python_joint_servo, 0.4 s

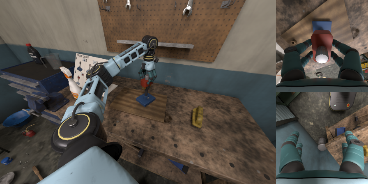R joints 28 135 -3 115 -40 98 105, 298 -368 317, 0 0 -100, 0 100 0, 112, tips 19 -66 131, 19 66 131, -19 66 131, -19 -66 131. L joints 91 66 -67 79 -95 113 -75, 490 445 198, 0 0 -100, 5 -100 0, 41, tips 19 28 130, 19 -29 131, -19 -29 131, -19 28 131. Torso joints 681. Base. Head 51 38. Camera 108 69 514, 49 61 -62, 78 -63 0
right.servo_j([0.495, 2.359, -0.049, 2.001, -0.706, 1.714, 1.839])
right.gripper.move(0.112)
right.move_thumb(0.019, -0.066, 0.131)
right.move_index(0.019, 0.066, 0.131)
right.move_middle(-0.019, 0.066, 0.131)
right.move_ring(-0.019, -0.066, 0.131)
left.servo_j([1.581, 1.146, -1.167, 1.371, -1.652, 1.972, -1.315])
left.gripper.move(0.041)
left.move_thumb(0.019, 0.028, 0.130)
left.move_index(0.019, -0.029, 0.131)
left.move_middle(-0.019, -0.029, 0.131)
left.move_ring(-0.019, 0.028, 0.131)
torso.move(0.681)
base.move(0.000, 0.000, 0.000)
head.move(0.891, 0.664)

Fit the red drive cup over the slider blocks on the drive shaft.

right.servo_j([0.497, 2.358, -0.052, 2.003, -0.707, 1.714, 1.839])
left.servo_j([1.597, 1.139, -1.162, 1.363, -1.654, 1.992, -1.316])
left.gripper.move(0.026)
left.move_thumb(0.019, 0.009, 0.125)
left.move_index(0.019, 0.002, 0.119)
left.move_middle(-0.019, 0.002, 0.119)
left.move_ring(-0.019, -0.002, 0.119)
